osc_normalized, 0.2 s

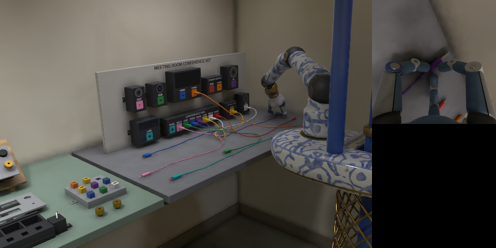R 558 -510 13, 2 -57 -82, -86 -43 28, 19, tips 0 -18 132, 15 9 133, -15 9 133. Base. Camera -556 1262 526, 71 -65 -26, -69 -73 -5

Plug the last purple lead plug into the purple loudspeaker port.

[-0.001, -0.007, -0.028, 0.000, 0.000, 0.000, 0.72, 0.000, 0.000, 0.000, 0.000, 0.000, 0.000, 0.000, 0.000, 0.000, 0.000, 0.000, 0.000]
